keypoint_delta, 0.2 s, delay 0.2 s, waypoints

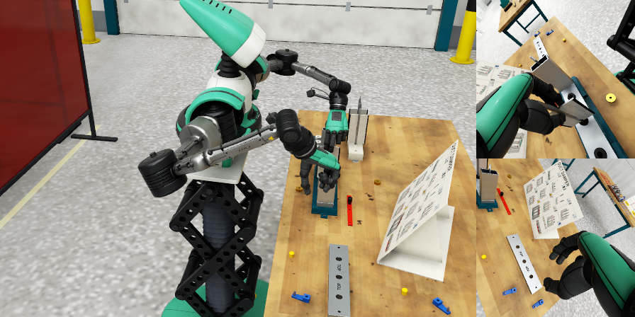R 195 659 1039, -2 100 0, 90 1 44, 32, tips 15 23 124, 24 71 125, 6 70 125, -10 40 66, -22 39 60. L 330 831 1580, -1 100 0, 19 0 98, 7, tips 16 -34 125, 25 -57 126, 7 -56 126, -10 -43 57, -22 -42 52. Base. Camera 1012, 0 49 87, 100 0 0

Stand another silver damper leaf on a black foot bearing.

R500499501496500497504500501t500500500r500500500l500500500 L500500500504499514497499485t500507500i500491500m500492500r500502505l500502504 B500500500
